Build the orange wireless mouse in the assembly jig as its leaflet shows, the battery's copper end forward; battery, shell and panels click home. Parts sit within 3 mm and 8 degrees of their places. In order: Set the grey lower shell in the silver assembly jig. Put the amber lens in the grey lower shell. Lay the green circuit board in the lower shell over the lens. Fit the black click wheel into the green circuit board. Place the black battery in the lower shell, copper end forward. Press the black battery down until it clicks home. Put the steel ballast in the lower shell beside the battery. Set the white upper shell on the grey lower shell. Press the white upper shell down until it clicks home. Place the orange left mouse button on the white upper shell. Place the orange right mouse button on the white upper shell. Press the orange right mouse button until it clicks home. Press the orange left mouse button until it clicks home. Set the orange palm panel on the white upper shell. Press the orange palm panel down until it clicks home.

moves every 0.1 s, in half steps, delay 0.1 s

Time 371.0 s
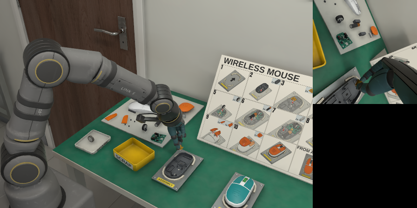C534 R515671453510595471549521585000t513533605i513549605m506537556e439579418

R506524470492532497500
R504522483
hold
R502506497498504499500
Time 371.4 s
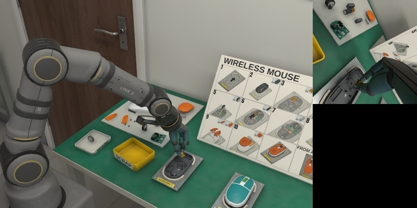C534 R516674449507594466560523576000t513533605i513549605m506537556e439579420

hold
hold
hold
hold
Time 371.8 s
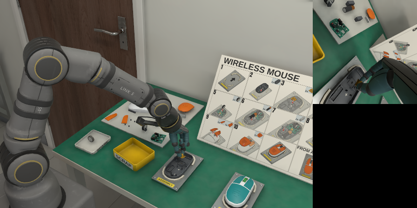C534 R516674449507594466561523576000t513533605i513549605m506537556e439579420

R500514500499502502500
R502524501499504502500
R502530501
R502526501498504499500
R502522501
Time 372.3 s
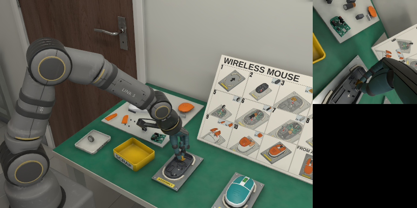C534 R516677449506594465562524575000t513533605i513549605m506537556e441580421

R500518500
R499512502
R501508503
hold
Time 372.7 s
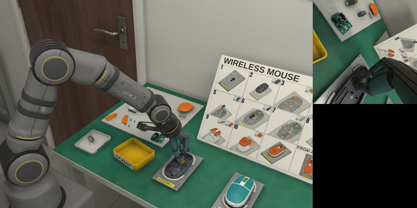C534 R516680449506593465563524574000t513533605i513549605m506537556e442581422

R501502503
R501500503503500499500
R501500503508498498500
R499502502518498495500
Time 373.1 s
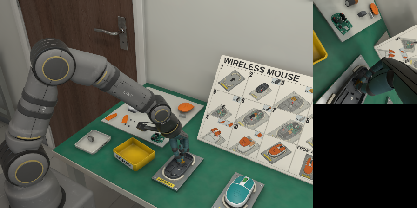C534 R516680449507594466563523574000t512532605i513549605m506537556e442581422

R498502499526496493500
R499502494533496491500
R498502492534498489500
R500500493527498489500
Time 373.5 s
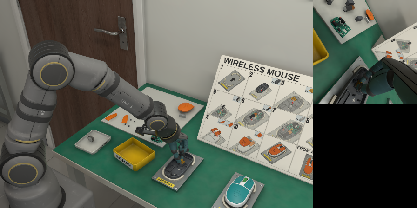C534 R516681449511597480562510578000t512531605i513548605m506537556e444580413

R501500496517500492500
Rt503507498i500496499
hold
hold
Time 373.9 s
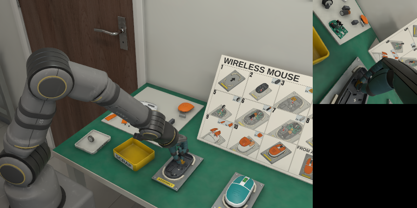C534 R516681449514598487562502578000t513532605i513548605m506537556e445580406

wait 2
Rt501506498
Rt500502499i500499499
Rt500499500i500501500
Rt500499500
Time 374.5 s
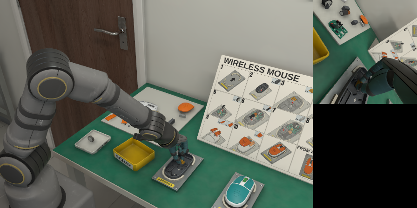C534 R516681449514598487562502578000t512531605i513549605m506537556e445580406

Rt501498500i500502500
Rt501498500i500503500
hold
Rt500498500i500501500
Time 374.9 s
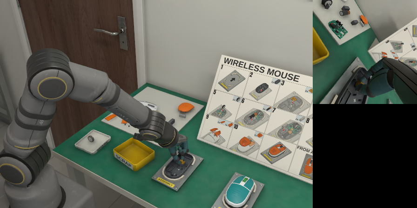C534 R516681449514598487562502578002t513529605i513551605m506537556e445580406

R500498500t500498500m500500502
R500482500m500499503
R500462500m500498504
R500446500m500499503
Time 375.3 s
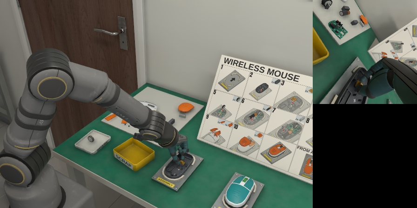C534 R516680449514598487562502578004t513527605i513552605m506536558e444580407

R500440500
R500452500m500500502
Rm500500502
hold
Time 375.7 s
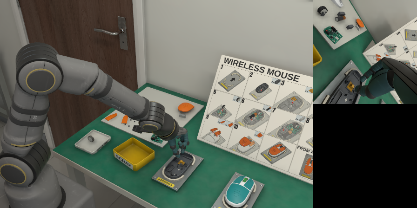C534 R516673449514598487562501578004t513527605i513552605m506535560e439578408

Rm500501501
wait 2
Ri500501501
R502500501t500494501i499509502
Rt499481502i498522502
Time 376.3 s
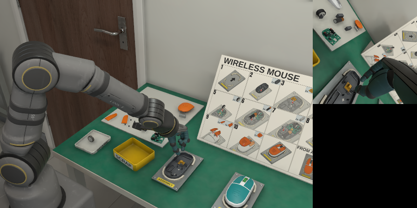C534 R516671449514598487562502578004t513527605i513552605m506536562e437577409

Rt499469500i499531499
Rt500468498i500529497
Rm500501501
hold
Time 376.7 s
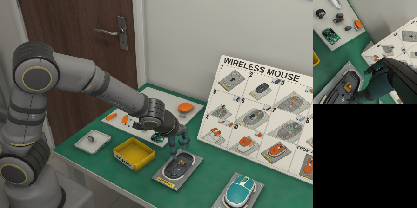C534 R516671449514598487562502578050t512497605i512584605m506536562e438577409

hold
hold
R491502520501496503500t500507500i500492500
R480502540504490505500t500512497i500486493
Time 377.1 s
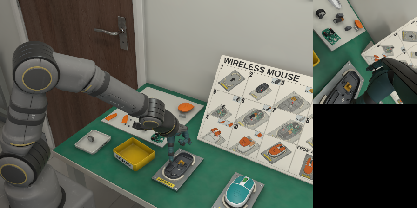C534 R516671449514598487562502578060t513490603i512589604m506537563e438577409

R469504561507486507500t500515491i500485490
R462506574508484510500t500514487i500488487e505502513
R458506580509482511500t500511489i501490492e508504517
R457506585509480511500t500511494i501490496e512504518
